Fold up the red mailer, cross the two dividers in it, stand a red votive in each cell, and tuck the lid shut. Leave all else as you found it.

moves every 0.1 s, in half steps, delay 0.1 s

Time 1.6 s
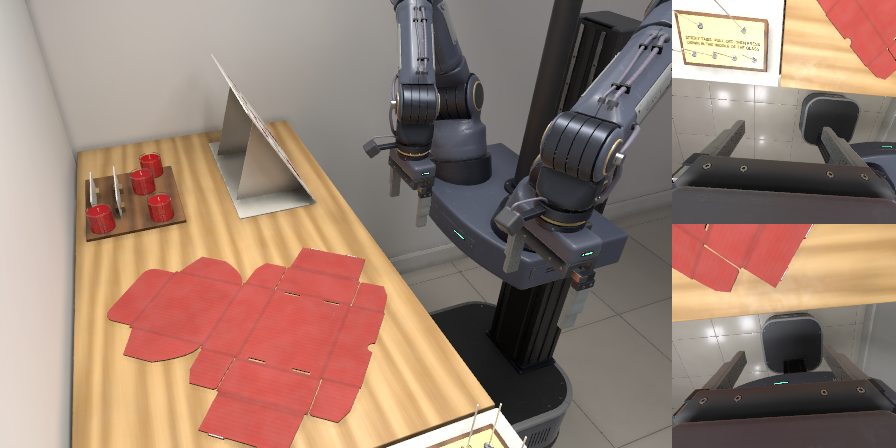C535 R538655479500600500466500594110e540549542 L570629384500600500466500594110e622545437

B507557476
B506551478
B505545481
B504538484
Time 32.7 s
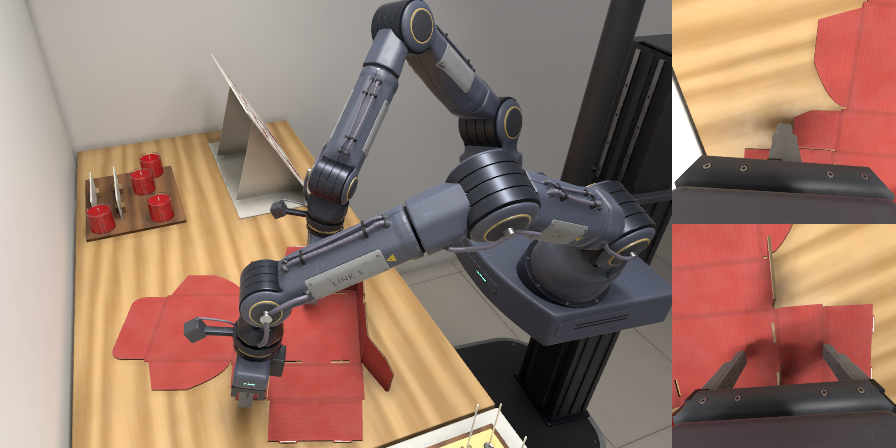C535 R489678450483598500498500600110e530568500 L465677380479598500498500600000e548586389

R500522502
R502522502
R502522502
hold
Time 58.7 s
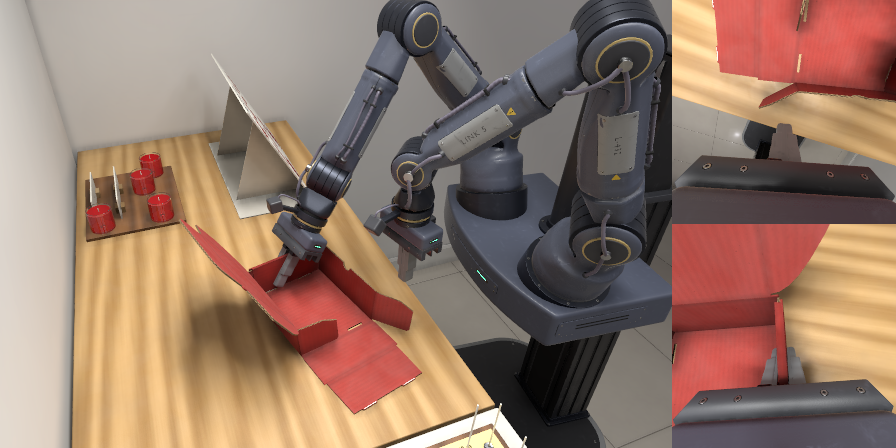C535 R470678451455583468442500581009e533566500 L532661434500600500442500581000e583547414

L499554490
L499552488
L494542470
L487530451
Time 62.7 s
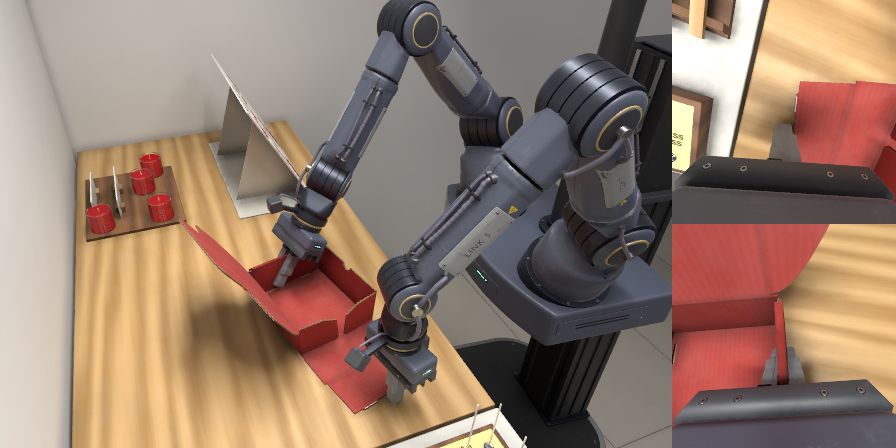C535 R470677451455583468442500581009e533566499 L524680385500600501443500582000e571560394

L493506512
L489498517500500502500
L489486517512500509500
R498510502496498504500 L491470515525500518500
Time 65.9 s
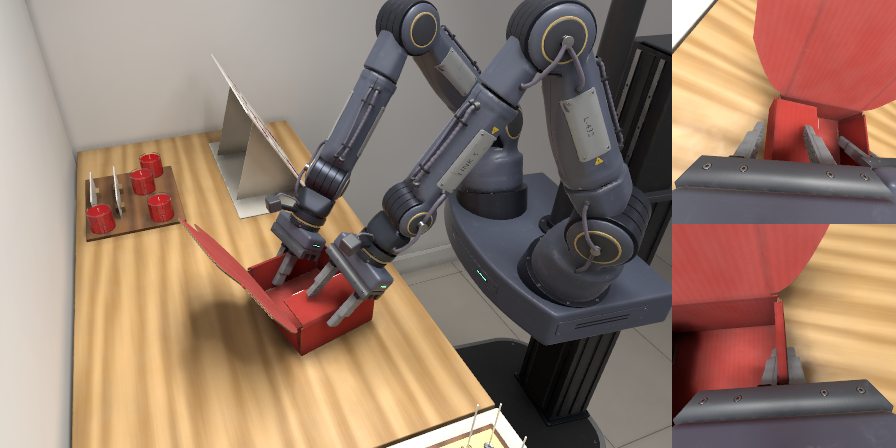C535 R469677452455583468442499581009e532566500 L493663418443580482444478580046e570552441

L502530498479500487500
L504530498483500487489
L506528494485500487500
L504524498487500489490
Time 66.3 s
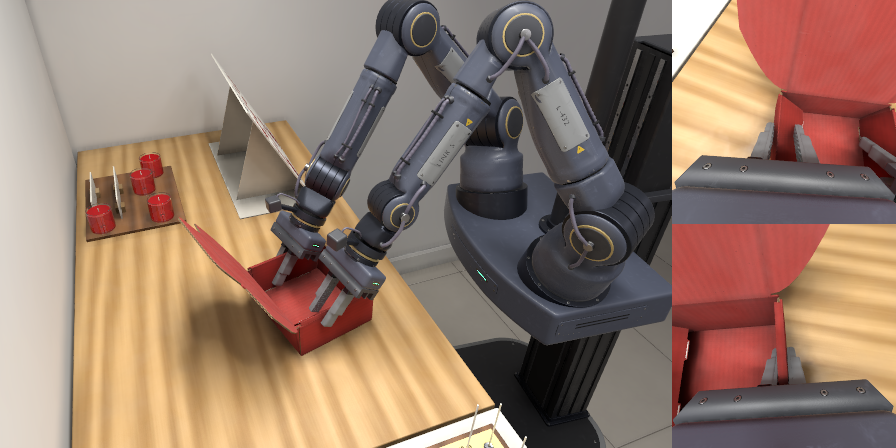C535 R470677452455583468442499581009e532566500 L493668416451582470443495582027e566559458

L506522494490500493490
L506522494498500498490
L508526492502500498490
L509526490
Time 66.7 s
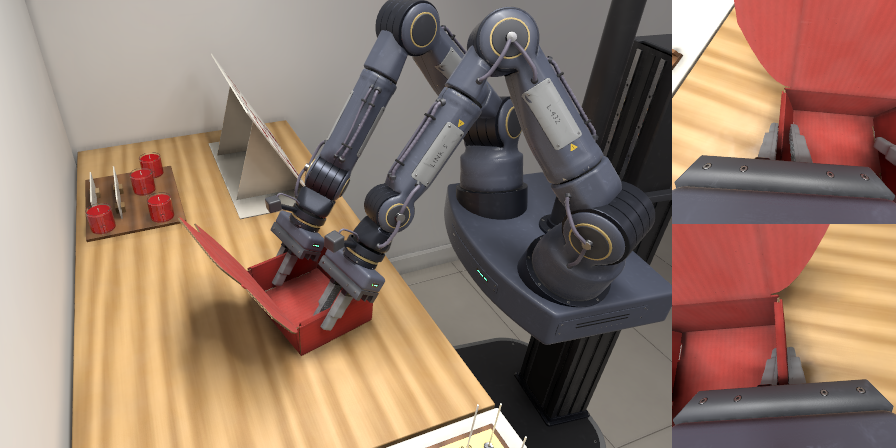C535 R469677452455584468442499581009e532566500 L494670415452581467442500582013e564562461

L506528492500500496495
L506524492
L506528496502500498500
L506532496
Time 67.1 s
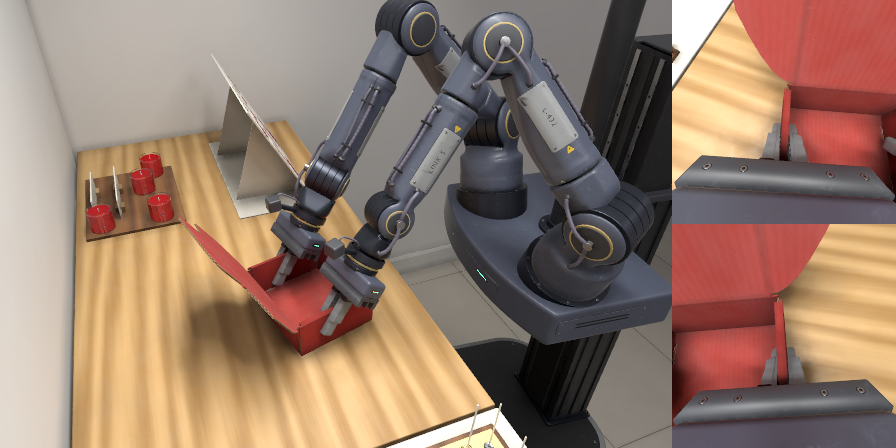C535 R470677452455584468442500581009e532566500 L495673414452581466442500582009e562563460

L506536496
L506536496
L506534498502502498503
L506532498502502498495
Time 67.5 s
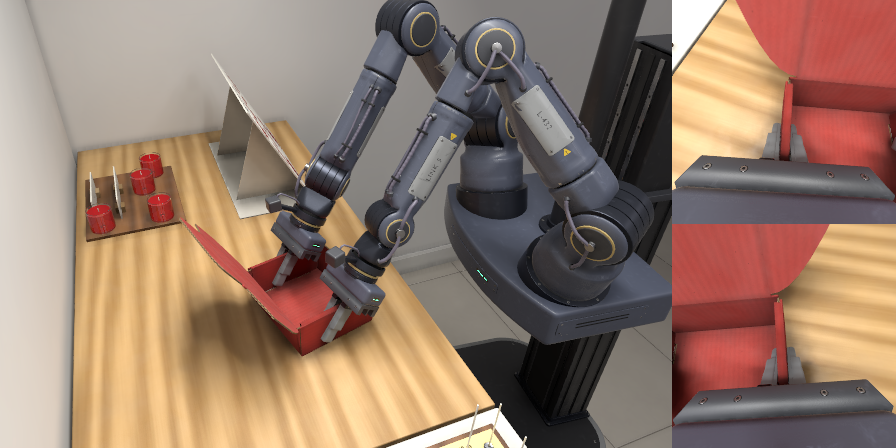C535 R470677452455583468442500581009e532566500 L495677414453581467442500582009e559565460

L504530498500502498495
L504530496500502500495
L504528496500502502488
hold
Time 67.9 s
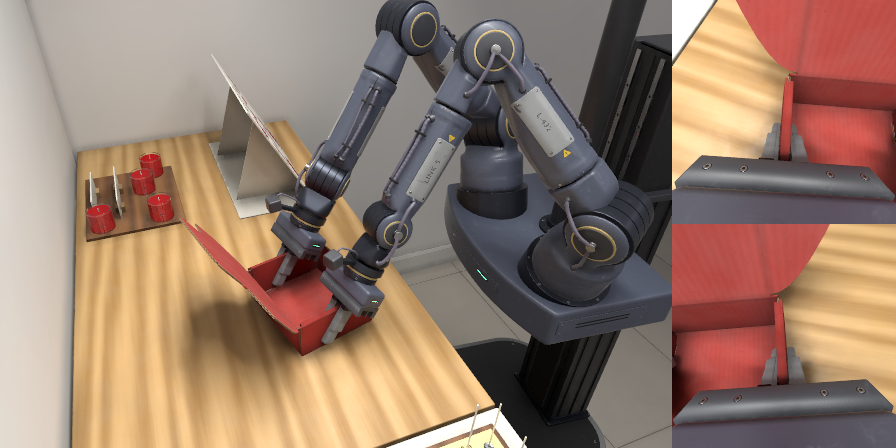C535 R470677452455583468442500581009e532566500 L495678414454583468442500582009e559565458

L502524496
hold
hold
L502526496
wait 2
R502518498
R502526498496498504510 L502526496498500504510
R502528498496498504506 L502528496498500504506
R502530498
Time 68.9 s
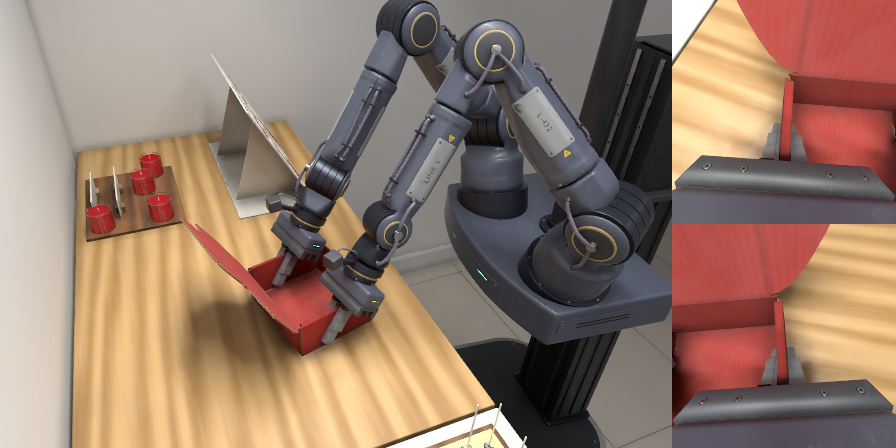C535 R470677452455583468442500581009e532566500 L495678414455583468442500582009e559565458

R500532500 L502532496
R500534500 L502536494
R500536500
L502534494
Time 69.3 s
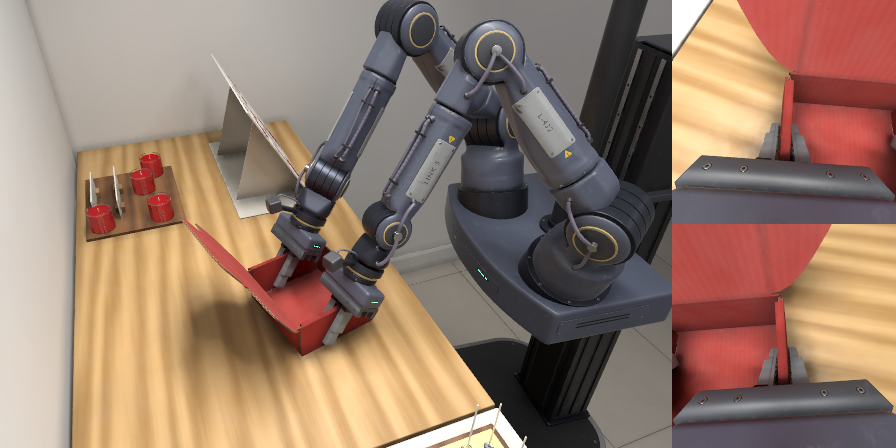C535 R470678451455583468441500581015e531567501 L495678415455584469442499582015e558565457

hold
hold
hold
hold
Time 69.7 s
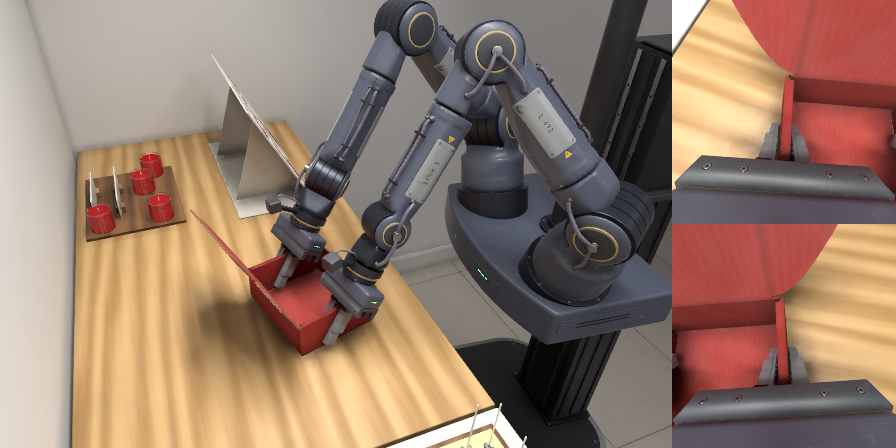C535 R470678451456584468441500581015e531567501 L495678415456585470443499582015e558565456

R498524500496502506511 L500520492492500508511
R498512500 L500510492
R500502500 L500500494
R500492500 L500490494
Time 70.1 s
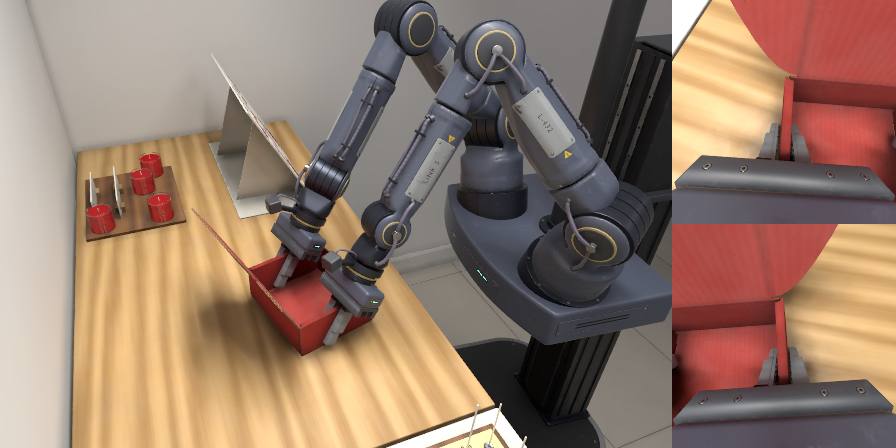C535 R470678451456584468441500581015e532566501 L495678415456584469443500582026e559565458

R500474500 L500474496
R500460498 L502464498
R502470500 L504474500
hold
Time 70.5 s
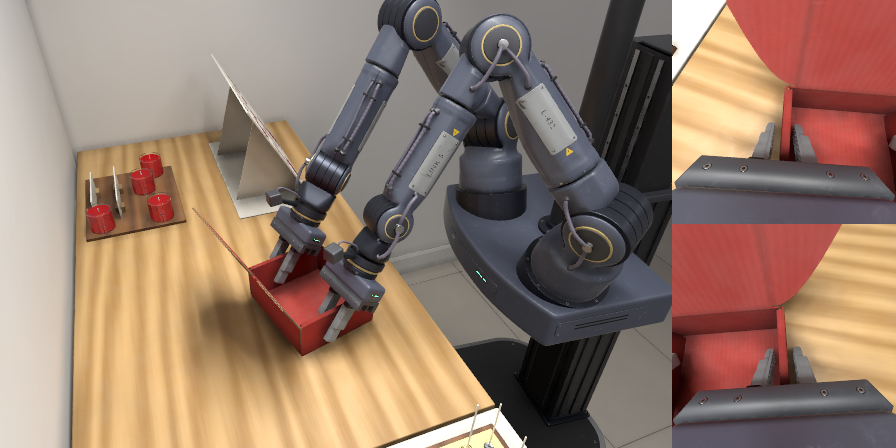C535 R470672451454582467442500581026e535563503 L495672414453582467443500582026e563562460

hold
hold
hold
hold
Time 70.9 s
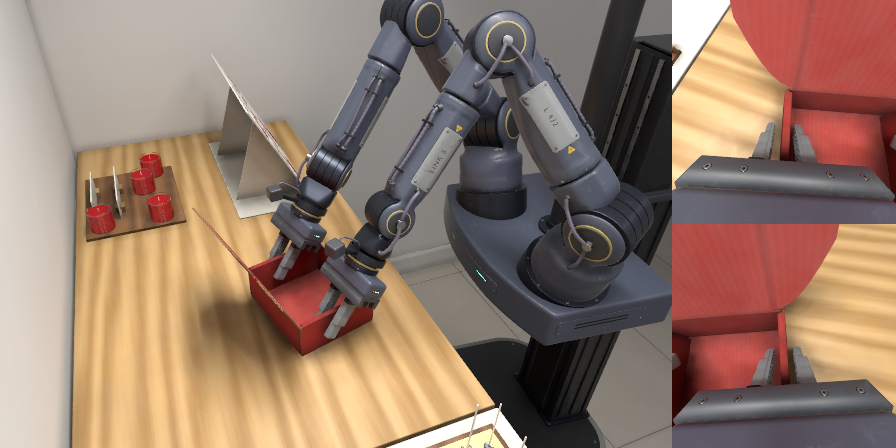C535 R470672451454582467442500581026e535562503 L495672414453582467443500582026e563562460

R502502500
R504504500 L504502498
hold
L502500500
hold
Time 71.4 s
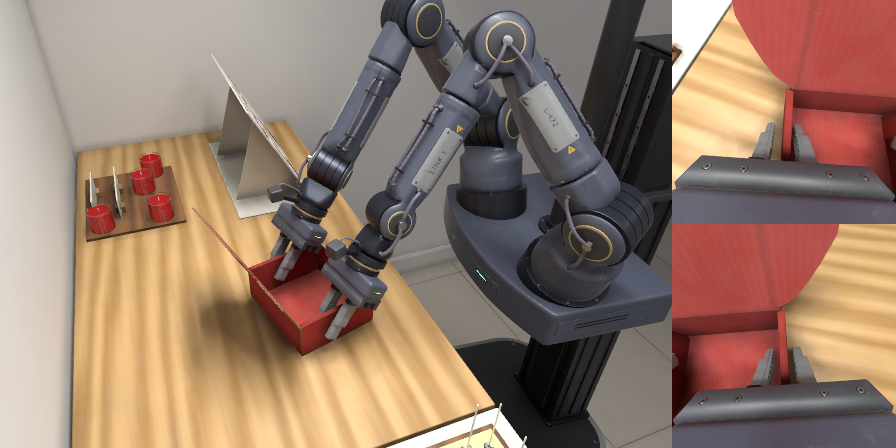C535 R470672451454582467442500581026e535563502 L495672414453582467443500582026e563562460

hold
R502496500 L502496500
R502484500e496488502 L502486500e496486496
R502470500e496472500 L502470500e496470496
R500456500e498460502 L502456500e498460498
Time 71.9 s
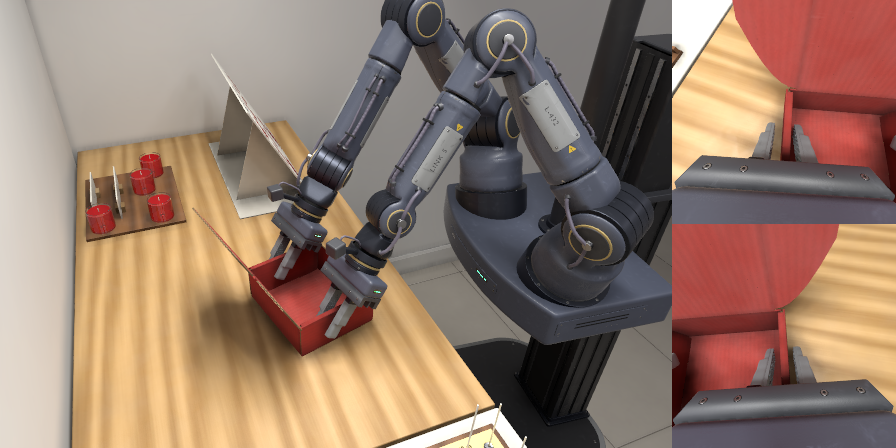C535 R470670451453582467442500581026e535559503 L495670414453582467443500582026e563559460

R502448500e500456508 L502448500e504456500
R502450500e500458508 L502450500e504456500
R502458502e498462502 L502458500e500462500
R500462500e496464500 L500462500e496464502
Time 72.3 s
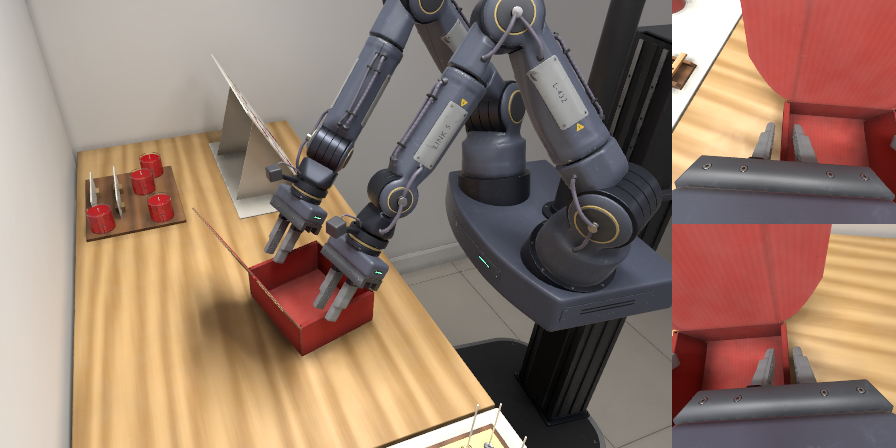C535 R470659451454582467442500581026e535550504 L495659414453582467443500582026e565549460

R502460500e496462500 L500460500e496462500
R502460500e498462498 L502462502e496462500
R502458500e498462498 L502460500e498460500
R502462500e496464498 L502462500e496462500
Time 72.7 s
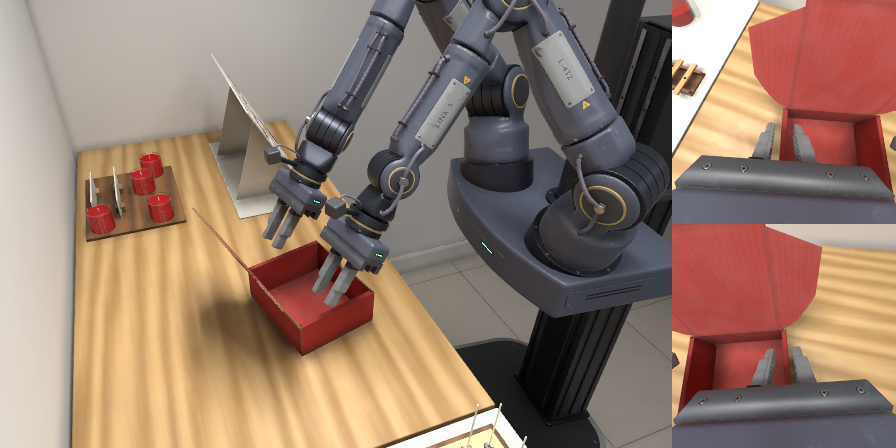C535 R470650451454582467442500581026e535541504 L495651414453582467443500582026e564540460

R502472500e495468490 L502470500e488466497
Re495484488 Le488482497
R502496500
hold
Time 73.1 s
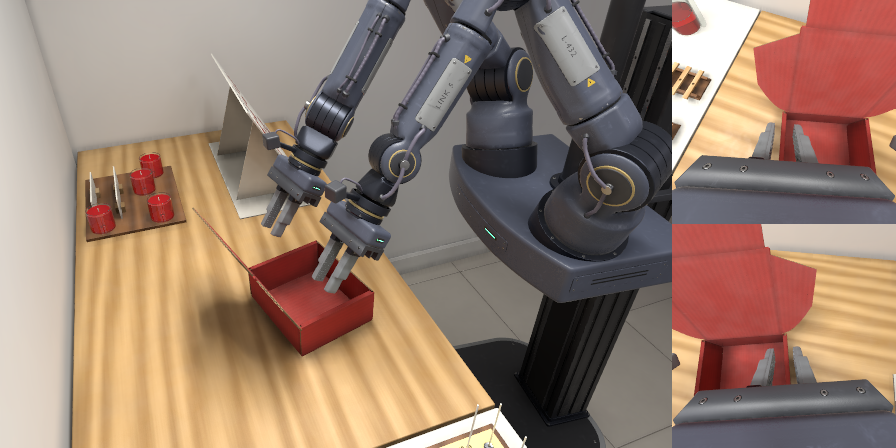C535 R470646451454582467442500581026e535536502 L495646414453582467443500582026e563536459

hold
hold
hold
B499498503
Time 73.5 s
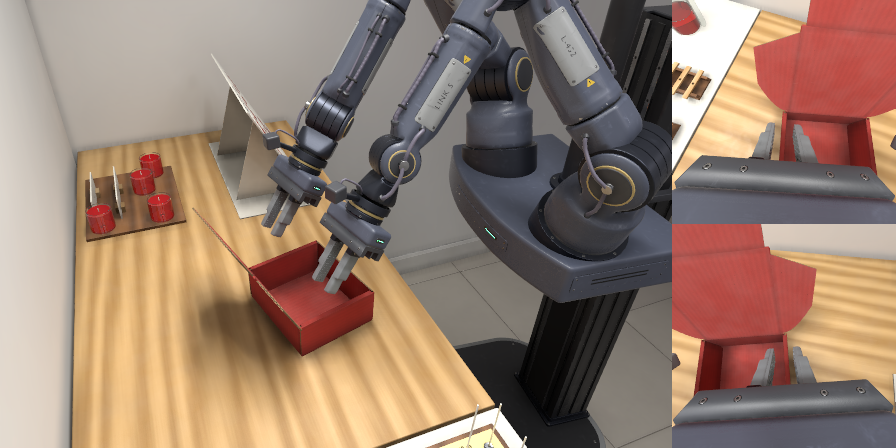C535 R470646451454582467442500581026e535536502 L495646414453582467443500582026e563536459

B497495510
B494491518
B492487525
B489482533
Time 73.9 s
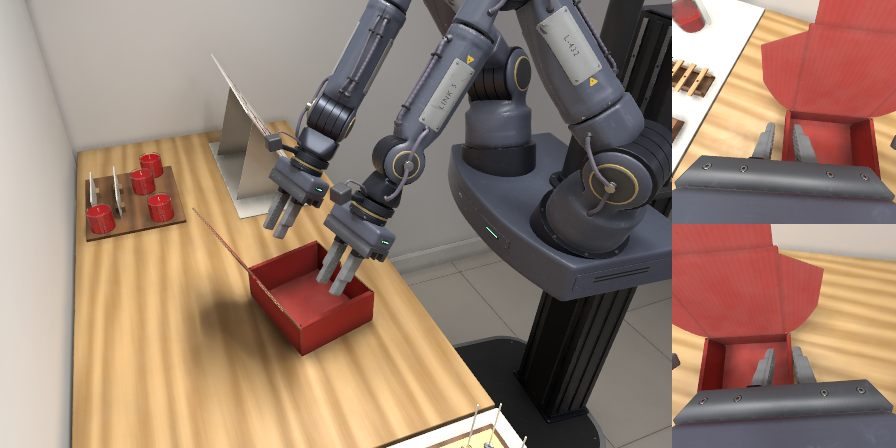C535 R472646449455582465439500579026e535536503 L499646412455582465439500580026e565536461

B487479540
B486476546
B484472553
B482469557
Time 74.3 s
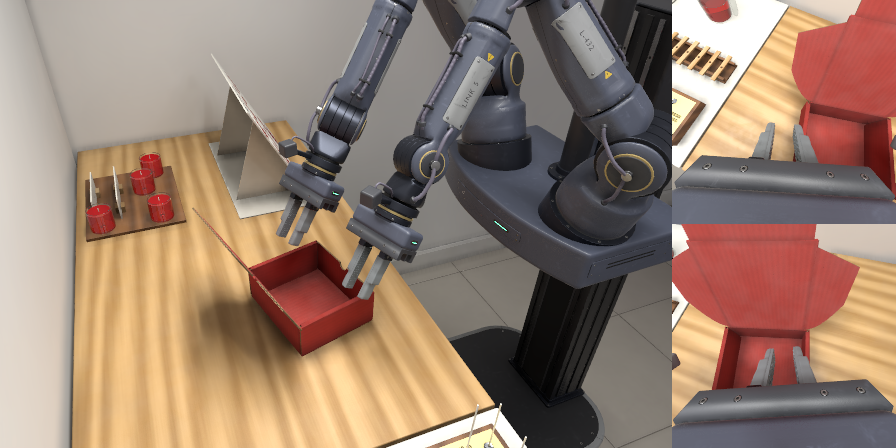C535 R481646442460582459429500570026e536536503 L512646409459582459430500571026e572536466

B480465563
B480463568
B479461573
B478460575
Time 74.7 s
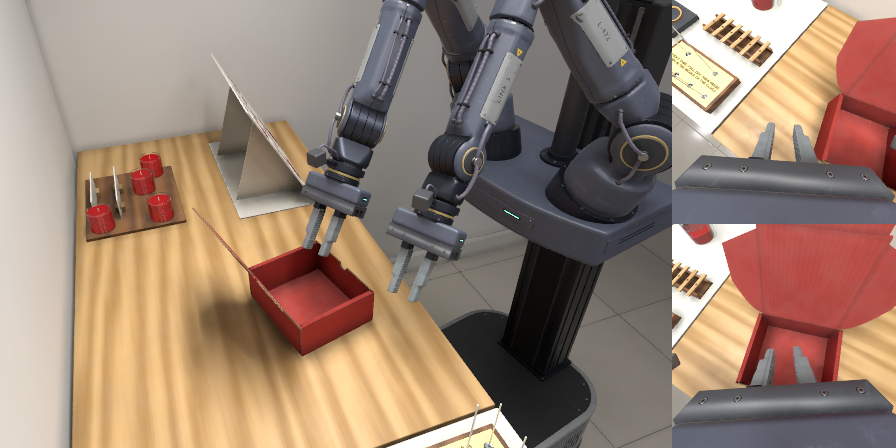C535 R495646434469582452416500555026e537536505 L532646408468582452417500556026e580536476

B476457580
B476457579
B475455583
B476456580
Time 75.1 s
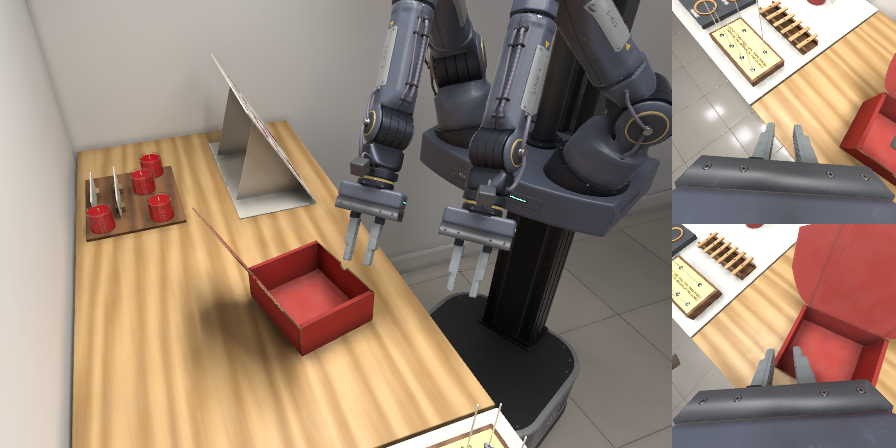C535 R515646428481582446406500533026e539536507 L557646412481582446406500534026e587536490

B476455582
B477457580
R502500500 B476456581
B477459576
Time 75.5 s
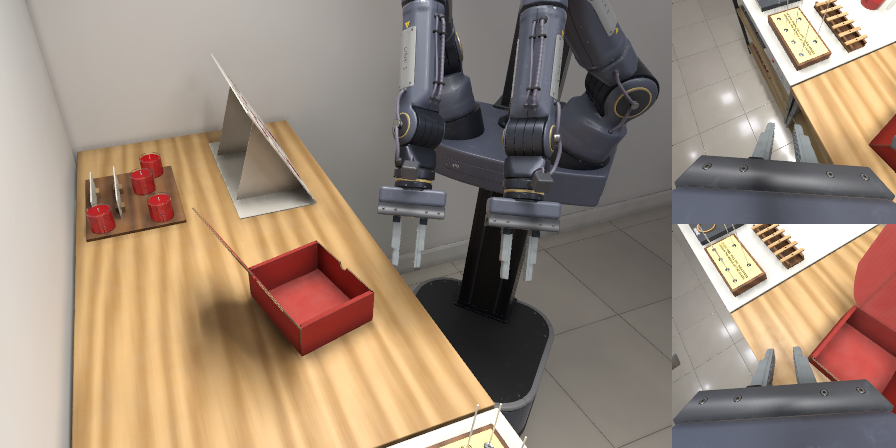C535 R536646427495582443400500508026e539536509 L581646421495582443400500509026e590536504

B478460574
B479462571
B480464566
B482467561
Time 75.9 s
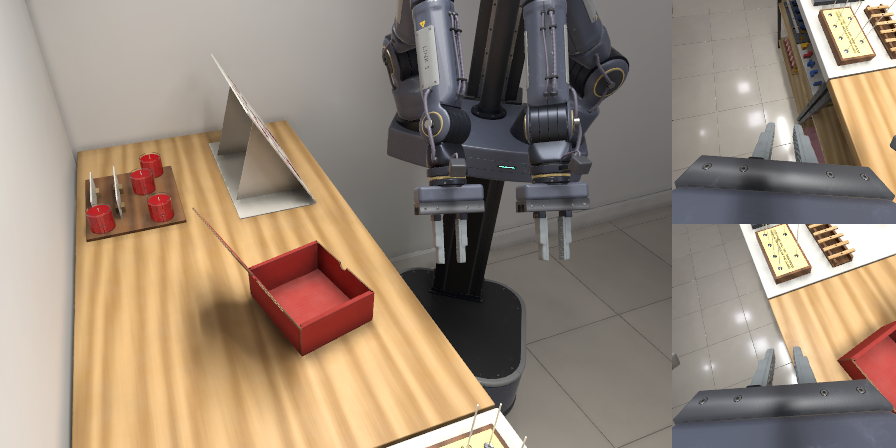C535 R554646430508582443401500486026e539536512 L599646435508582443401500487026e590536518

B483470556
B484473550
B486477544
B489481537
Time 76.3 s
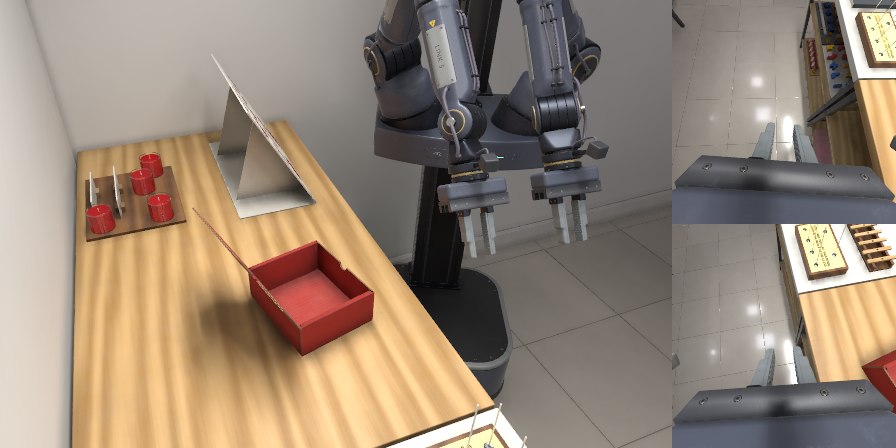C535 R567646435517582445405500470026e539536513 L610646448517582445404500471026e588536527

B491484529
B493488522
B495492515
B497496507
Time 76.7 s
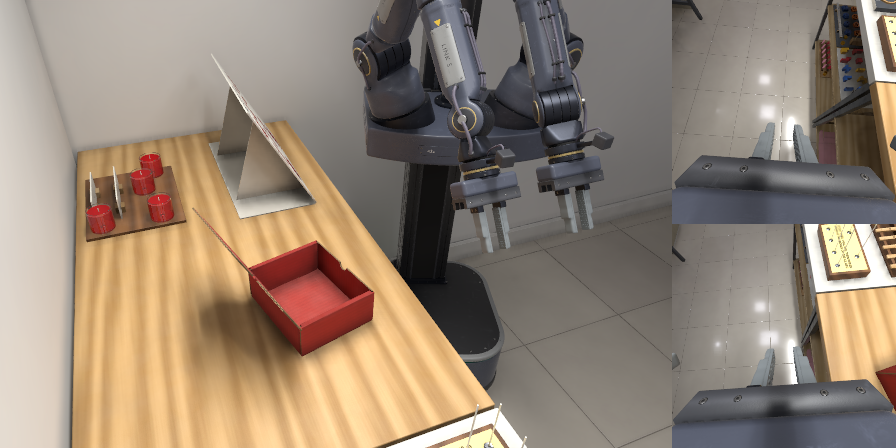C535 R573646439522582447408500462026e538536514 L615646455522582447407500463026e586536531

hold
B500500502
B499499503
B498497504
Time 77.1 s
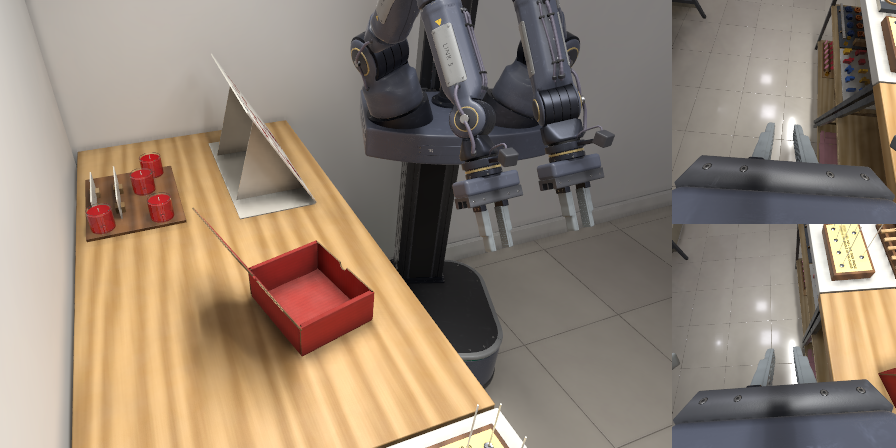C535 R574646439522582447408500461026e538536514 L616646455522582447408500462026e586536532

B498497506
B498496508
B497495509
B497495510
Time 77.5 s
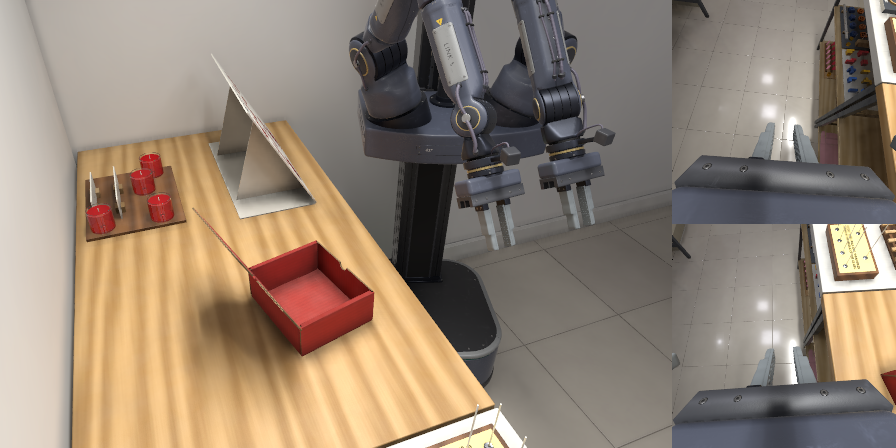C535 R575646440523582448409500459026e538536514 L617646457523582448408500460026e586536533

B496494511
B496494512
B496493513
B495492514
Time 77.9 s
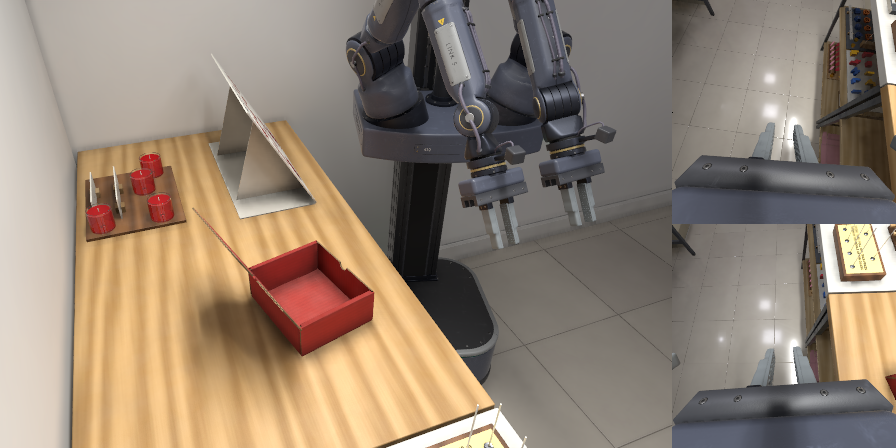C535 R577646442525582449410500456026e538536514 L619646461525582448410500457026e585536535

L500498502 B495492516
B495492516
B495491516
B494491516
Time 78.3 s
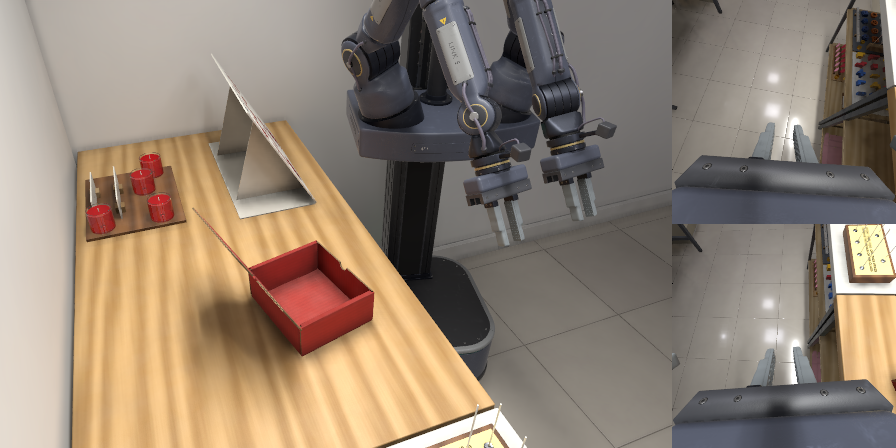C535 R581646444528582450412500452026e538536515 L621646465527582450412500453026e584536538

B494491517
B495491517
B495492517
B494491518
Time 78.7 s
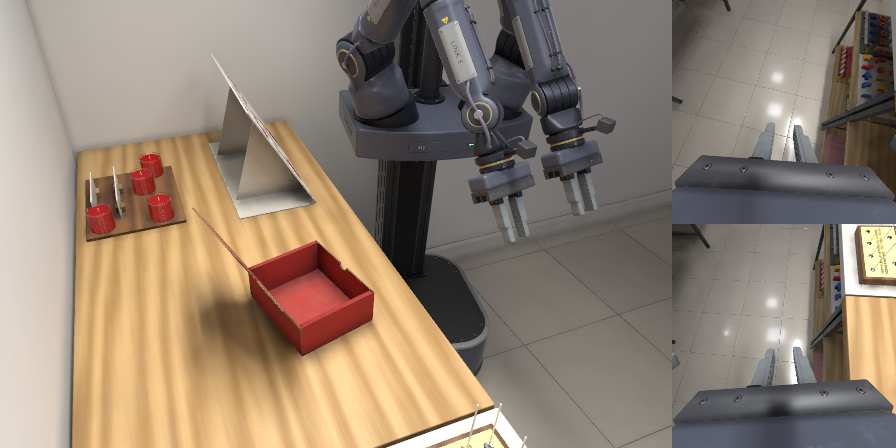C535 R584646447530582451415500447026e538536515 L623646470530582451414500448026e582536541

B494491517
B495491516
B495492516
B495492515
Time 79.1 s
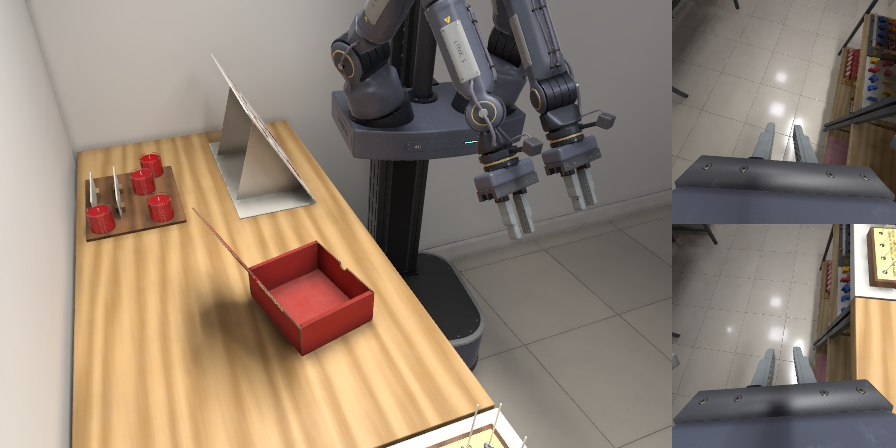C535 R587646450533582453418500443026e537536516 L625646475532582453417500444026e581536543

B495492515
B495493514
B496493513
B497494511
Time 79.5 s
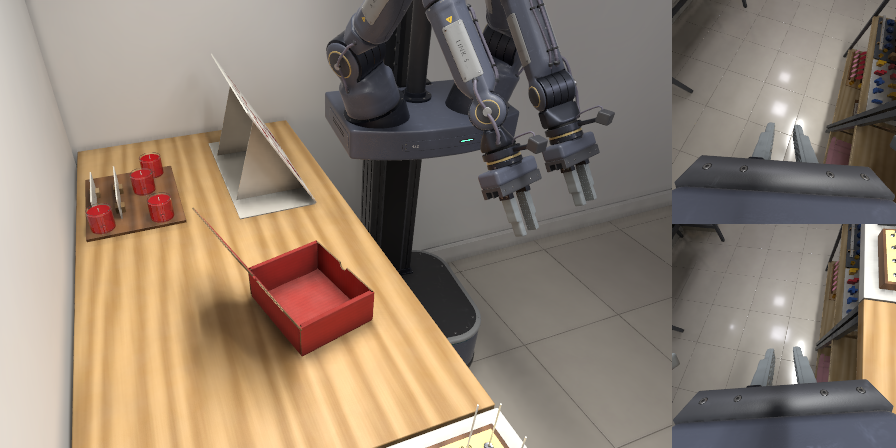C535 R590646453535582455421500439026e537536516 L627646479535582454420500440026e579536546

B497495510
B497495509
B497496509
B497497507
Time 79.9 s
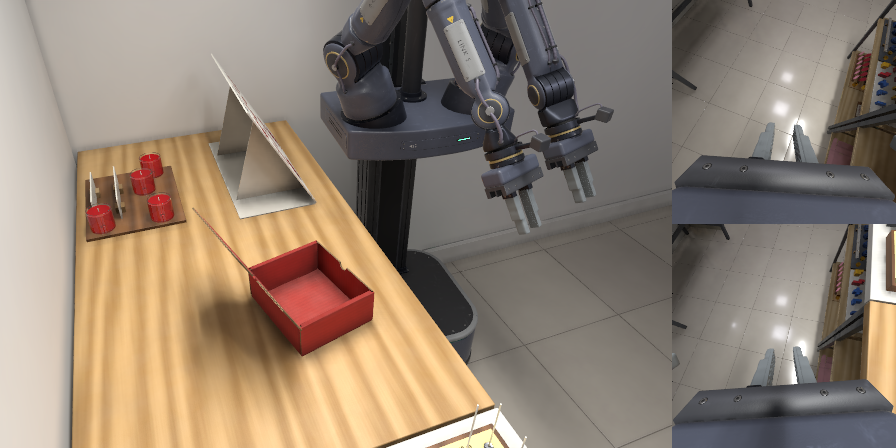C535 R592646454536582456422500437026e537536516 L628646482536582455422500438026e578536547

B498497505
B499498504
hold
hold
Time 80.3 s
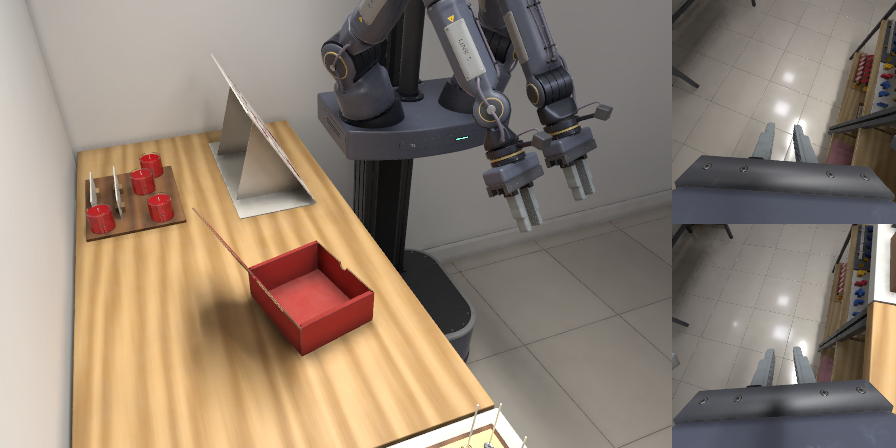C535 R593646455537582456423500436026e537536516 L628646483537582456423500437026e578536548

hold
hold
hold
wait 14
R465494510502502502500
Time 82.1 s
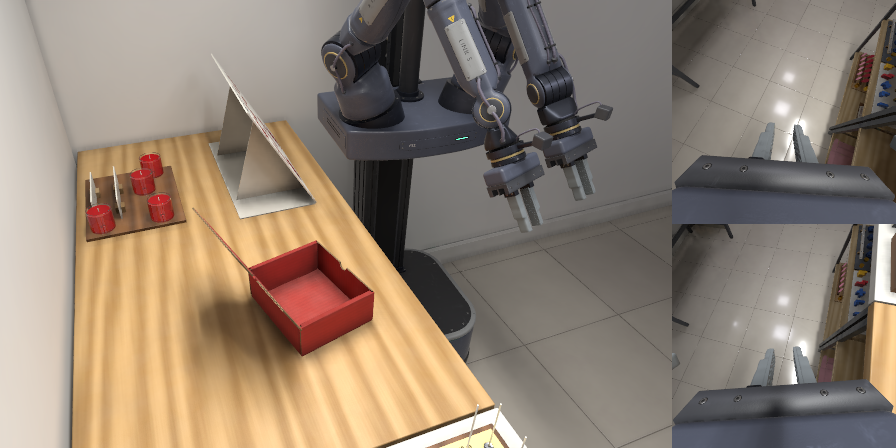C535 R593646455537582456423500436026e537536516 L628646483537582456423500437026e578536548

R429488516504502502500
R405484520506502502500
R398486524506504504500
R392486524508504504500
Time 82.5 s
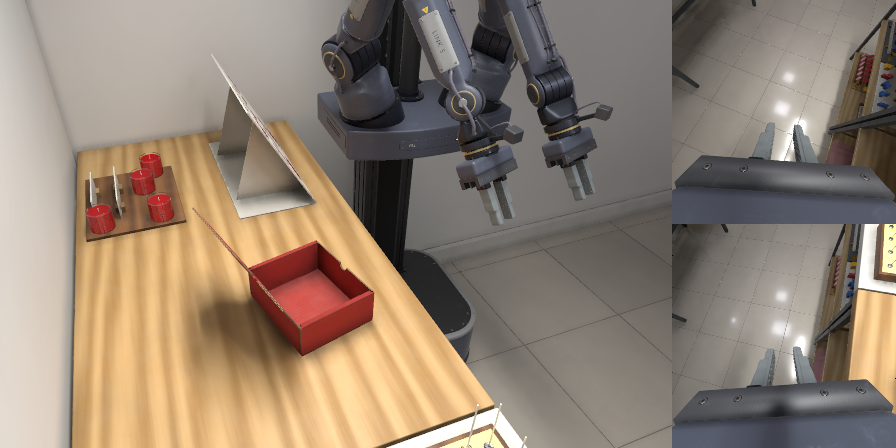C535 R574643459534584458422500438026e522530518 L628646483537582456423500437026e578536548

R392486524508504504500
R390486524508504504500
R392486526508504504500
R392486526506504504500
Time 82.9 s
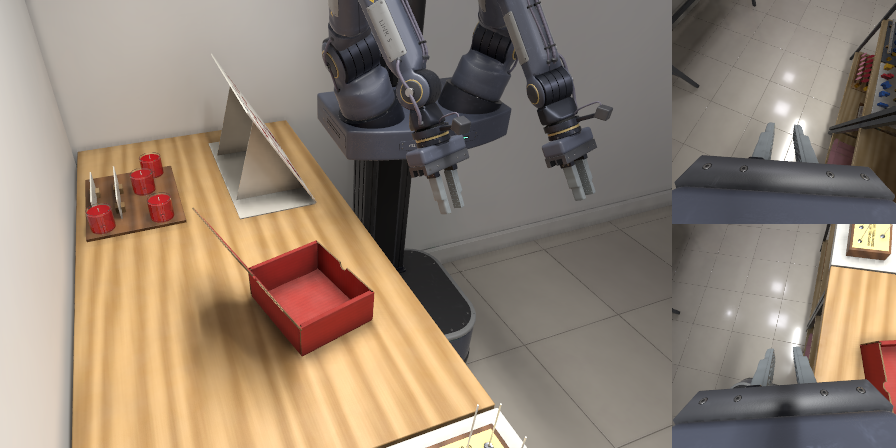C535 R550640464530588462420502440026e499527521 L628646483537582456423500437026e578536548

R392486526506504504500
R394486524508504504500
R392486524508504504500
R392486524508504504500
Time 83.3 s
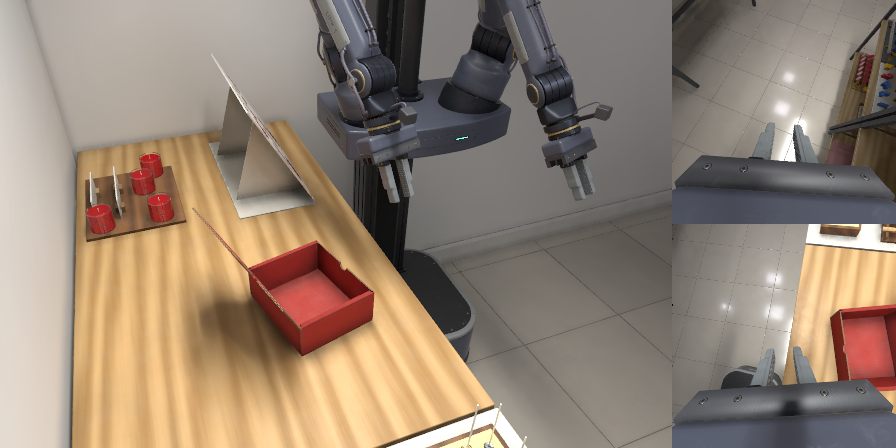C535 R526637468526590466418502442026e480526532 L628646483537582456423500437026e578536548

R392486526508504504500
R390486526508504504500
R392484524508504504500
R390484524508504506500
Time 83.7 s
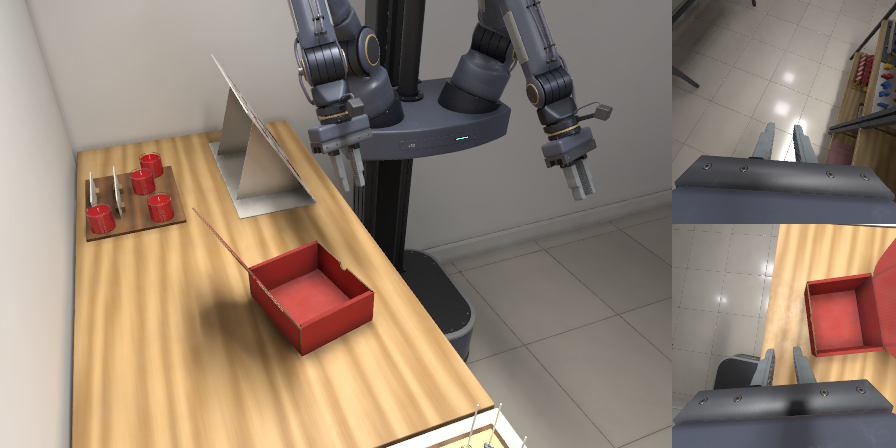C535 R502634473523593470416503445026e474524544 L628646483537582456423500437026e578536547

R392486524506502506500
R394486526506502504500
R394484526508504504500
R390484526508504504500
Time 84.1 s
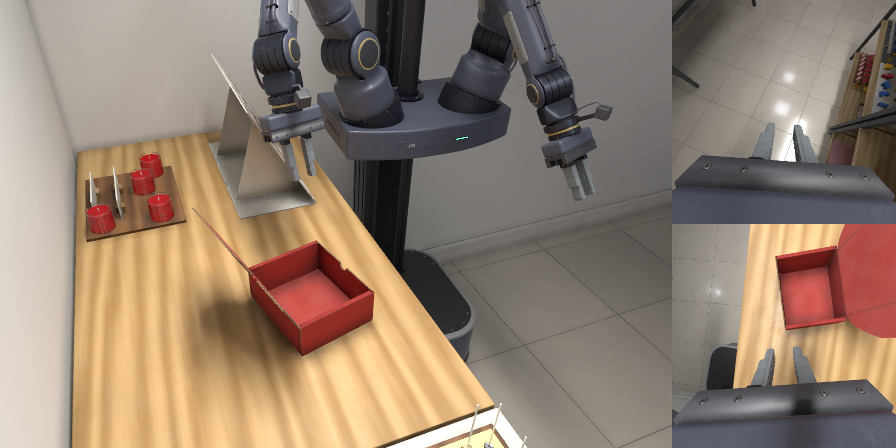C535 R478631478519595475415503448026e475522550 L628646483537582456423500437026e578536547

R394486524506504504500
R392488526508504506500
R390490530508504506497
R394494532508504504500
